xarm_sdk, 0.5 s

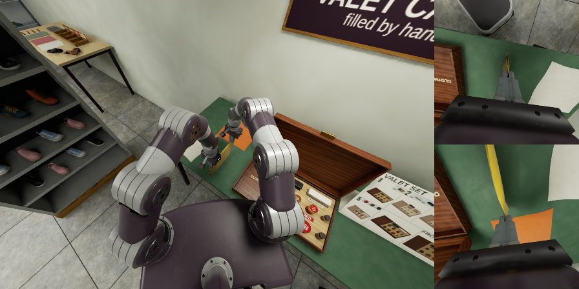R 543 -180 937, 1 0 -100, 71 71 1, 2. L 394 -33 935, 1 -1 -100, 71 71 0, 2. Base. Head -8 55. Camera 15 -11 1672, 57 -8 -82, -14 -99 0
right.set_servo_cartesian([543.1, -180.3, 937.0, 179.5, 0.6, 134.8])
right.set_gripper_position(21)
left.set_servo_cartesian([394.3, -33.4, 935.5, -180.0, 0.6, 134.9])
left.set_gripper_position(20)
base.move(0.0, 0.0, 0.0)
head.move(-8.0, 55.0)

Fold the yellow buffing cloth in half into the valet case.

right.set_servo_cartesian([543.0, -180.4, 974.6, 179.8, 0.1, 134.8])
right.set_gripper_position(4)
left.set_servo_cartesian([393.7, -33.9, 972.8, -180.0, 0.5, 134.9])
left.set_gripper_position(0)
base.move(0.0, 0.1, 0.0)
